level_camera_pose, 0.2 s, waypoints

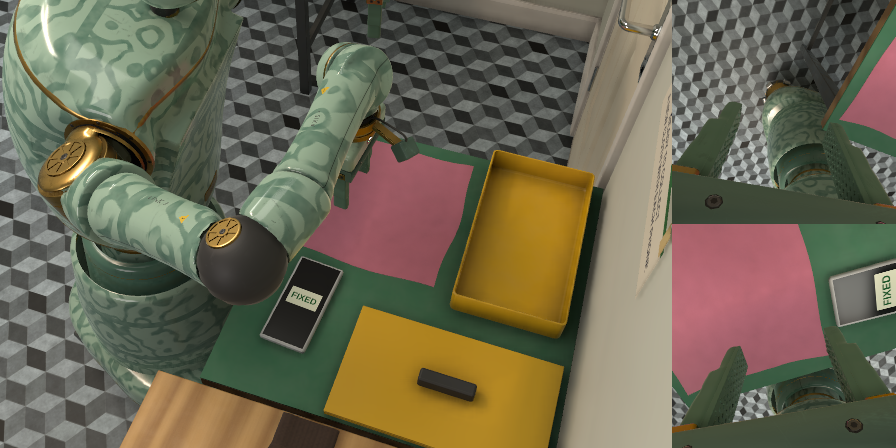R 19 895 702, 0 100 0, -43 0 -90, 62. L 64 872 1031, 0 100 0, -16 0 -99, 65. Camera 1041, 0 82 57, 100 0 0
R505724425500600500457500410062 L516718508500600500484500401065

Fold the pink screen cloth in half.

R501726426500600500436500423037 L514721504501600500499500400037
